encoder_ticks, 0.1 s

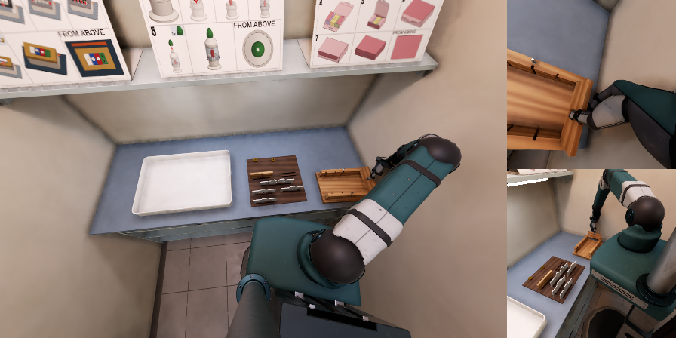R joints 39 70 68 33 -27, 522 -376 118, -49 4 -87, 85 -21 -49, 0, tips 42 34 123, 22 44 117, 5 36 71. Torso joints 870. Base. Camera 4 185 964, 47 9 -88, 18 -98 0
2491,2846,2820,2428,1737,0,42,34,123,22,44,117,5,36,71,870,0,0,2048

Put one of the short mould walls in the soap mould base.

2491,2845,2828,2421,1736,0,36,39,123,21,42,116,5,36,71,870,0,0,2048
